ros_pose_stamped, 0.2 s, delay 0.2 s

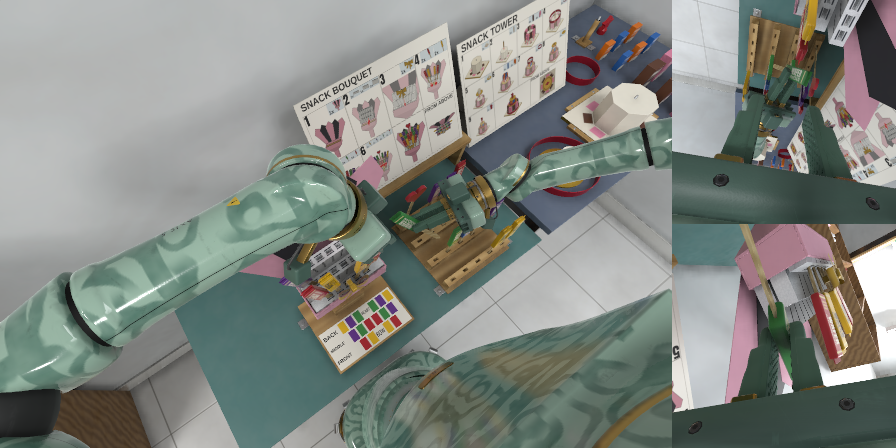R 375 -186 231, 28 90 -33, -91 36 21, 12. L 352 -44 431, 0 -43 -90, 100 0 0, 34. Base. Camera 190 105 905, 38 -21 -90, -58 -82 -5
right_pose: {position: {x: 0.3748, y: -0.1864, z: 0.2309}, orientation: {x: -0.407, y: 0.707, z: 0.393, w: 0.424}}
right_gripper: {position: 0.0117}
left_pose: {position: {x: 0.3516, y: -0.0443, z: 0.4305}, orientation: {x: 0.690, y: 0.690, z: -0.155, w: 0.155}}
left_gripper: {position: 0.0342}
base: {forward: 0.0000, left: 0.0000, turn_left: 0.000}

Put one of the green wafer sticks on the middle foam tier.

right_pose: {position: {x: 0.3606, y: -0.1922, z: 0.2740}, orientation: {x: -0.494, y: 0.602, z: 0.439, w: 0.448}}
right_gripper: {position: 0.0106}
left_pose: {position: {x: 0.3499, y: -0.1091, z: 0.4127}, orientation: {x: 0.686, y: 0.682, z: -0.177, w: 0.181}}
base: {forward: 0.0000, left: 0.0001, turn_left: 0.000}
